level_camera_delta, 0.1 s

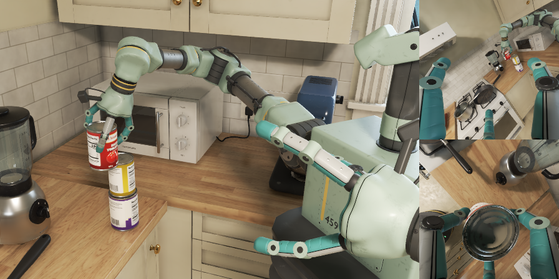R -266 439 992, -39 92 3, -7 -7 100, 69, tips 0 -46 146, 35 21 146, -36 21 146. L 98 239 432, -69 7 72, 72 1 69, 142, tips 0 82 147, 71 -41 147, -71 -41 147. Camera 761, 1 40 92, 100 -2 0

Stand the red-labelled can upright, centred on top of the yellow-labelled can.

R506496521500500499485t500535488i459474476m544475476 L501500500500500500500
